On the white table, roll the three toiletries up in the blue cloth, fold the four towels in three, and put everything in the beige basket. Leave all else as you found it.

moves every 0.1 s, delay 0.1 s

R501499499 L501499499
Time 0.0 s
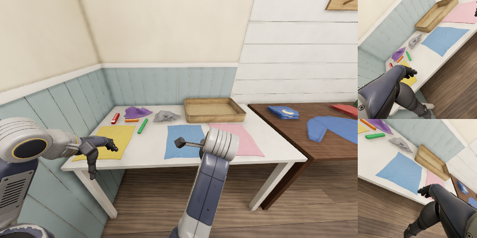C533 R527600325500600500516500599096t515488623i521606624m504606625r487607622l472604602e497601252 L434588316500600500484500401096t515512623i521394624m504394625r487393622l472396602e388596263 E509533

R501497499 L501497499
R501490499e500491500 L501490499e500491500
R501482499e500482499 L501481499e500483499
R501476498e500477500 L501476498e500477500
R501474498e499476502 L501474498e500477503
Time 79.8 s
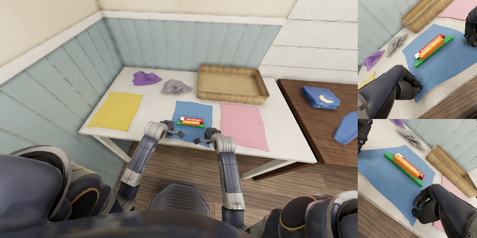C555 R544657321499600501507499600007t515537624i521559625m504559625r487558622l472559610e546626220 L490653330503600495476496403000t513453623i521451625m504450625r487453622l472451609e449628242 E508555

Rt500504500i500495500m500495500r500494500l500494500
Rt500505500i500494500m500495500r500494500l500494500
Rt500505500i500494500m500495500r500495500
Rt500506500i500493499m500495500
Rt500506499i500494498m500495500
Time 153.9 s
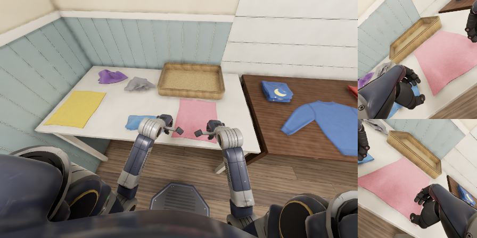C555 R543639322497600505510495599031t514524624i521570625m504570626r488571622l472572609e555628227 L488639331505600504480505402032t515477625i521430625m504430625r487429622l473427609e448628243 E508555

B500482499
hold
hold
hold
hold
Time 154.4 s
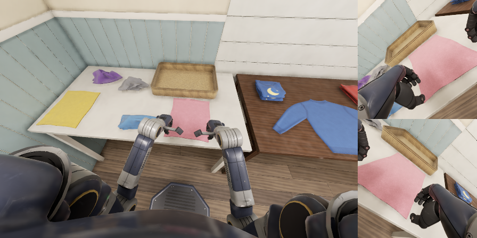C555 R543639322498600505510495599031t514524624i521570625m504570626r488571622l472572609e556628227 L488639331505600504480505402032t515477625i521430625m504430625r487429622l473427609e449628243 E508555

hold
hold
hold
hold
hold
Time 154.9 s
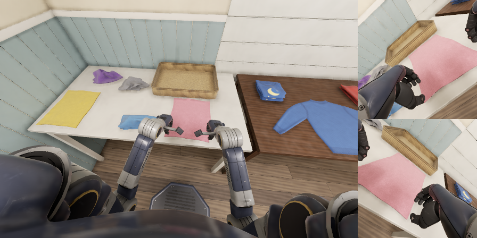C555 R543639322497600505510495599031t514524624i521570625m504570626r488571622l472572609e555628227 L488639331505600504480505402032t515477625i521430625m504430625r487429622l473427609e449628243 E508555

R499506500 L499507500
R498514501 L498514502
R498521501499500500500 L497520503499501500500
R497525501 L497525502499501501500
R498524501 L498525501
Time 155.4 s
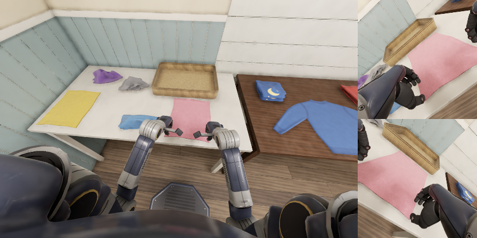C555 R543645323498600504510496599031t514524624i521570625m504570626r488571622l472572609e554628225 L488644332505600503479504402032t515477625i521430625m504430625r487429622l473427609e448628241 E508555

R500521500 L500521500
R500517499500500501500 L500516499500500500500
R500511499 L500512499
R500506499 L500506499
hold
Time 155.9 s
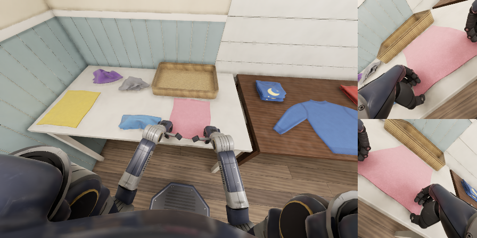C555 R542655323497600504510497599031t514524624i521570625m504570626r488571622l472572609e552627221 L488656332504600503478503402032t515477625i521430625m504430625r487429622l473427609e447627238 E508555

hold
hold
R500500499 L500500500
R501502499500500499500 L500502500
R501503499 L501503500
R500504499m500501500 L501503499
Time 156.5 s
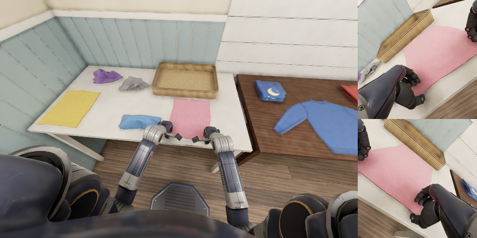C555 R543656323497600504510496599031t514524624i521570625m504570625r488571622l472572609e552627221 L488656333504600503478504402032t515477625i521430625m504430625r487429622l473427609e447627238 E508555

R500504499 L500503499
R500504499 Lm500499501
L500503499i500499501
Rt501499500i500501500
hold
Rm500502501 Li500498500m500498501
Ri501501501
hold
Li500498500
R500504499t500504500i500495500m500496501r500495500l500495500 L500504499t500494500i500504500m500504501r500505500l500505500
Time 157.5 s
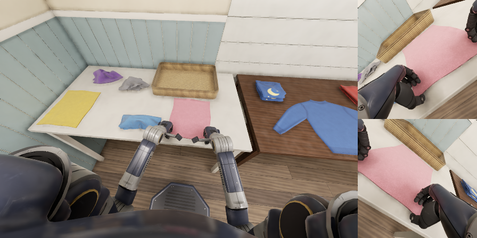C555 R543657324498600505510495599031t515523624i521570626m504570625r488571622l472572609e551627221 L488657333504600504479504402032t515477625i521430625m504430625r487429622l473427609e447627238 E508555

Ri500494500
R500505499499500501500t500504500i500494500m500496500r500495500l500495500 L500504499500501500500i500504500m500505500r500505500l500505500
R500505498t500504500i500493500m500495500r500495500l500495500 L500505498t500495500i500505500m500505500r500505500l500505500
R500505497499500500500t500504500i500493499m500495500r500495500l500495500 Lt500495500i500505500m500505500r500505500l500505500
R500505497500500500500t500504500i500492499r500495500l501495500 L500505497500500500500i500505500m500505500r500505500l500506500
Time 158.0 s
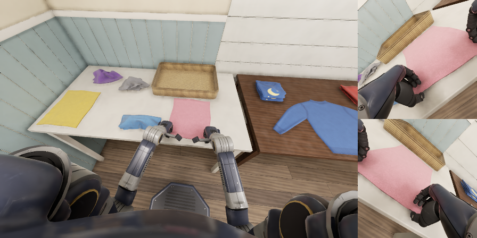C555 R543657324497600506510494599019t515529624i521563626m504564625r488563622l472564609e551627220 L488657333505600505478506403020t515471625i521436626m504436625r487438622l473435609e447627238 E508555

R500505497t500504500i500493499m500496500r500495500l501495500 Lt500493499i500506500m500505500r500505500l500506500
Rt500504500i500494500m500496501r500495500l500495500 Lt500493499i500506500m500505500r500505500l500506500
Rt500504500i500494500m500496501r500495500l500495500 L499505498t500493500i500506500m500506500r500505500l500506500
Rt500505500i500499499m500496500r500494500l500495500 L499504497t500494500i500507500m500505500r500505500l500506500
Rt500506500m500495500r500494500l500495500 Lt501494500i500507500m500505500r500505500l500506500
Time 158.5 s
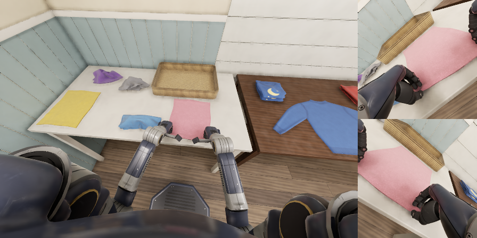C555 R543657324497600507510493599009t515533625i521557626m505558625r488555622l472556609e551627219 L488656333505600506478507403007t514464625i521443626m504442626r487445622l472445610e447627237 E508555

R499505497t500506500m499495500r500494500l500495500 Lt501492499i500508499m500506500r500505500l500506500
R500504497t499507499m499500500r500494500l500495500 Lt501491499i500509497m500501499r500506500
Rt499508499i500501500l500496500 L499505498i500506498m500502499
Rt499508500 Lt501491497i499507498m500503499
Rt500505499m500499500r500505499l500503500 Lt502487495i499509497m500505499
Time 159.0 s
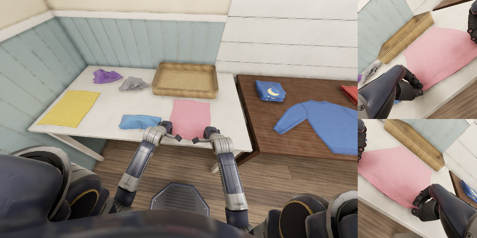C555 R543657324497600507510494599004t515538625i521558625m504557625r487548622l472550609e551627220 L488656333505600506478507403002t514462626i522447626m504443626r487452622l472451610e447627237 E508555

Rt500508497i499497500m500497500r500504499 Lt502486495i499510497
Rt501512495i499494499m501495499
Rt501513495 Lm500504498
Ri500495498m500496499 L499504498
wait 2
R500501498t501515494i500493498m500496499 L499501498t502483494i499509496m500505498
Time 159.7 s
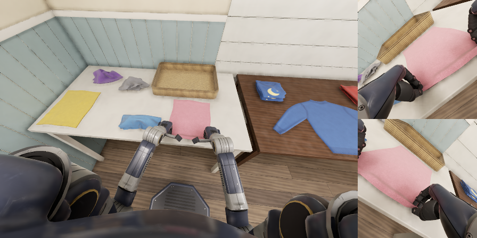C555 R543657324497600507510494599002t515540625i521557625m504556625r487551621l472553609e551627220 L488656333505600505478506403000t514461625i521450626m504444625r487453622l472451610e447627237 E508555

R500498497t501516494 L499498497
R500495496 L499495496t502485494i499508497
R499492495 L499492495
R499493495 L499492495
R499495494m501495498 L499495494
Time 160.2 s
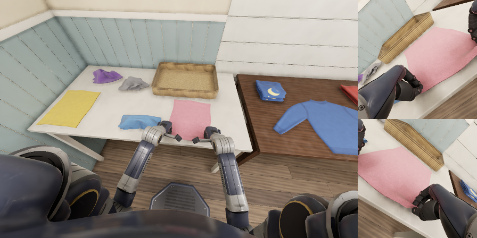C555 R542654322497600506510495599001t515540625i522557625m504556625r487551621l472553609e551627219 L488654331505600505478506403000t513455623i522450625m504446625r487453622l472451610e446627236 E508555

R500496493 L499497493
R499497492 L499498492
R498498490 L499498491
R499498489 L499497489i499507497r500496500l500497500
R499498488 L499498488
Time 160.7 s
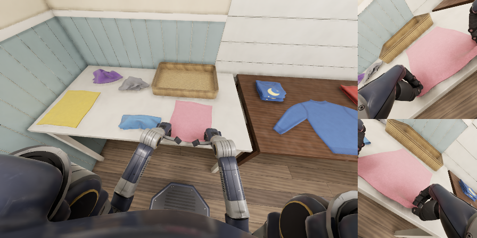C555 R542653318497600506510495599001t516540625i522557625m504556625r487551621l472553609e548626215 L487652327505600505478506403000t513455623i522451625m504447625r487453622l472451610e445626233 E508555

R499498488 L499498488t504489496i499506497
R498499488 L499499488t503496499i499501499m500501500
R498499488 L499499488t503499500i500499500m500500501
R499499490 L499499490
R499500492 L499500492t502498499
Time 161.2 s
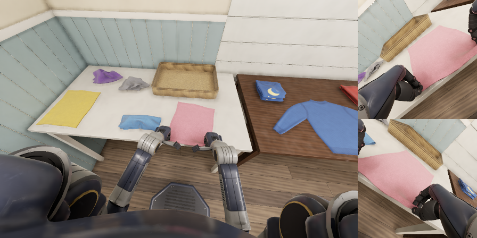C555 R541652312497600506510495599001t516541625i522557625m504556625r487551621l472553609e545623209 L486652321505600505478506403000t512458624i521452625m504447625r487449622l473448610e443625228 E508555

Li500499500m500501499
Li500498500
Lt502496498i500499500
Lt502496499
hold
Lt502496499
Li501498500
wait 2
Lt502497499
L500499497
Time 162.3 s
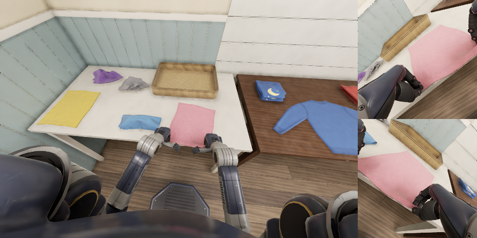C555 R541652311497600506510495599001t516541625i522557625m504556625r487551621l472553609e544622207 L486652320505600505478506403000t512458624i522452625m504447625r487449622l473448610e442624226 E508555

L500499495
L500500492500499500500
L500500490
L500499489
L500499490
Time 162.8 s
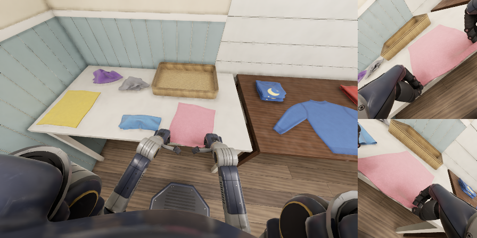C555 R541652311497600506510495599001t516541625i522557625m504556625r487551621l472553609e544622207 L486652316505600505479505402000t512458623i522452625m504447625r487449622l473448610e440623224 E508555

L499500491
L499500493
L500500495
hold
Lt501497499
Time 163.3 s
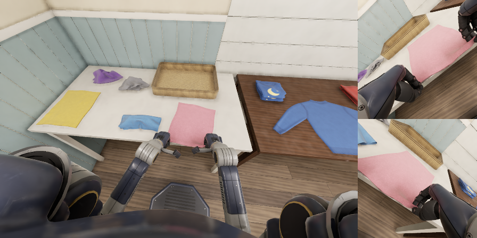C555 R541652311497600506510495599001t516541625i522557625m504556625r487551621l472553609e544622207 L486652313505600505479506402000t512458623i522452625m504447625r487449622l473448610e439621220 E508555

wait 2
L499499503t501499499i501495501m500499500r500499500l500498500
L499499507500501501500t501507500i502489502m500493501r500492501l500494500
L498499510499502501500t501518501i502480502m500489501r500487500l499485500
L498498511499502500500t501520501i500479501m500485500r501485500l500483500
L499498511499502500500t501514500i500484499m500488500r501490499l500490500
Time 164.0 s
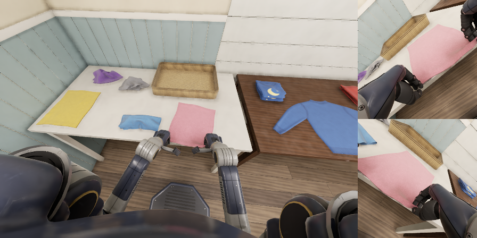C555 R541652311497600506510495599001t516541625i522557625m504556625r487551621l472553609e544622207 L485651317504600504477504403016t513469624i524439628m504438626r487439622l472437610e441623224 E508555

L499499512499503500500t501506500i499492499r500491500l500492499
L500499512500503500500i499497499
L500499511500502500500t501500500
L500500511r500499500
L501501512499501500500i499500500
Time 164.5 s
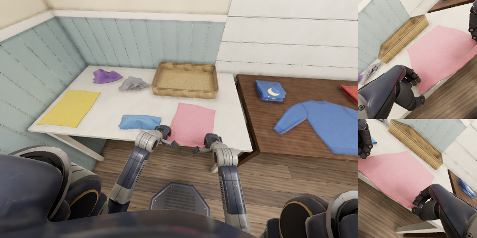C555 R541652311497600506510495599001t516541625i522557625m504556625r487551621l472553609e544622207 L485651323504600502472503404036t514479624i522428626m504429625r488428622l472426609e444625230 E508555

L501503512i499501500
L501504511t501499501
L501506507
L501507502
L501506500
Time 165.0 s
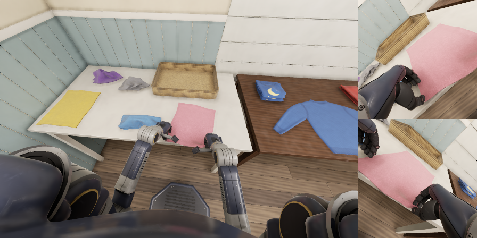C555 R541652311497600506510495599001t516541625i522557625m504556625r487551621l472553609e544622207 L486654329504600501472502404034t515478625i521429626m504429625r488428622l472426609e446627235 E508555

L500505499
hold
L500500499
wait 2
L500500499
L500502499501500500500
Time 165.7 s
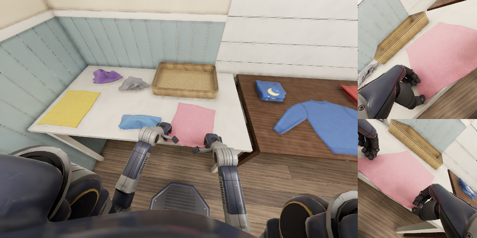C555 R541652311497600506510495599001t516541625i522557625m504556625r487551621l472553609e544622207 L486656329504600501472502404034t515477625i521429626m504429625r488428622l472426609e446627235 E508555

L501503498
L501503498
L500504499
hold
Lt501501500
hold
Lt501501500
Li500499500m501499500
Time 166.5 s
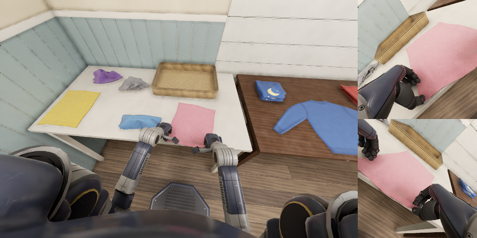C555 R541652311497600506510495599001t516541625i522557625m504556625r487551621l472553609e544622207 L486656329504600502472503404034t515478624i521429625m504429625r488428622l472426609e446626235 E508555

Lt501501500
L500504499t501495500i500505500m500505500r500506500l500506500
L500505499
L500505499499501500500i500506500r500506500l501506500
Lt500495500i500506500m500505500r500506500l501505500
L500504499t500495500i500506500m500505500r500506500l500505500
Lt500494500i500507500m500505500r500506500l500504500
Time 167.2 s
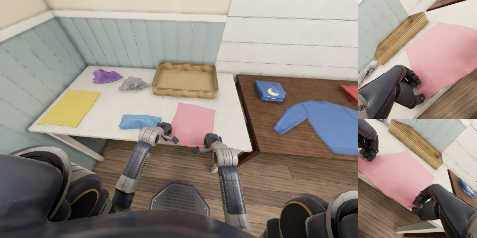C555 R541652311497600506510495599001t516541625i522557625m504556625r487551621l472553609e544622207 L486656329504600502471503404024t515474625i521436626m504435625r488437622l473434609e446627235 E508555

Lt500494500i500507500m500505500r500506500l500504500
Lt501494499i500507499m500505500r500506500l500504500
Lt501494499i500508499m500505500r500506500l500504500
Lt500494500i500507499m500505500r500506500l500504500
Lt500496500i500506499m500505500r500506499l500504500
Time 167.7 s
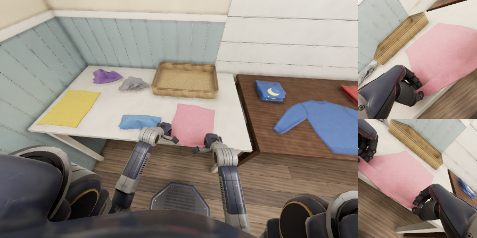C555 R541652311497600506510495599001t516541625i522557625m504556625r487551621l472553609e544622207 L486656329504600502471503404008t515467624i521445626m504443625r488446622l473441609e446627235 E508555

Lt500495500i500506499m500505500r500506499l500504500
Lt500493500i500506499m500505500l500504500
L499505498t500498500m500506500l500504500
L499505498t500494499i499503499m500502499l500506500
Lt501488497i499507498m500504498
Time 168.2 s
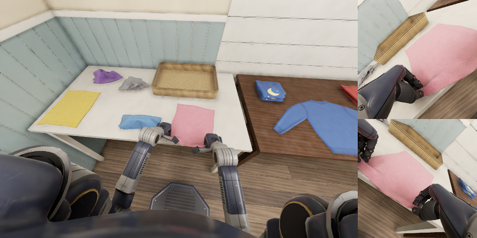C555 R541652311497600506510495599001t516541625i522557625m504556625r487551621l472553609e544622207 L486656330504600502471503404003t515466626i522449626m504448627r488453621l473447609e446627235 E508555

Lt501483495i499508497m500505497
L499504498
Li499509497
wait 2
L499501498500499501500t502481494i498510496m501505498
L498498497500498501500i498511496
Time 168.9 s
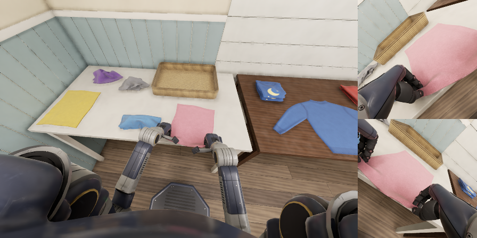C555 R541652311497600506510495599001t516541625i522557625m504556625r487551621l472553609e544622207 L486656329504600502471503404002t515465626i522449626m503448626r488453621l473451609e446627235 E508555

L499495496500498500500
L499493495501498500500t502481493m501506497
L499493492501498500500
L500495490501498500500
L500497489
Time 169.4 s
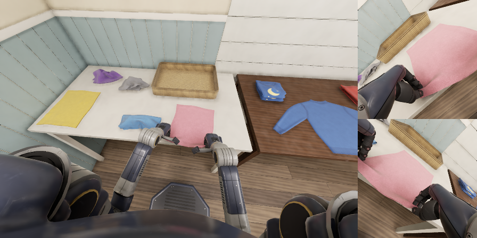C555 R541652311497600506510495599001t516541625i522557625m504556625r487551621l472553609e544622207 L486654327504600503474503403002t514465625i520449626m504448626r488453621l473451609e445626233 E508555

L500498489501499500500
L499498490
L499499492500499500500
hold
hold
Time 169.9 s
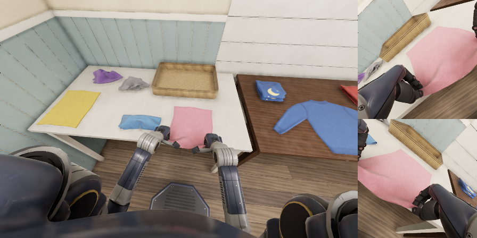C555 R541652311497600506510495599001t516541625i522557625m504556625r487551621l472553609e544622207 L485653322504600504477505403002t514465625i520449626m504448626r488453621l473451609e443625228 E508555

hold
R501495501498500500500 L501495501499500500500
R501490504497500501500 L501490503498500500500
R501487507496500501500 L501487505496499500500
R502486508495500500500 L501485506495499501500
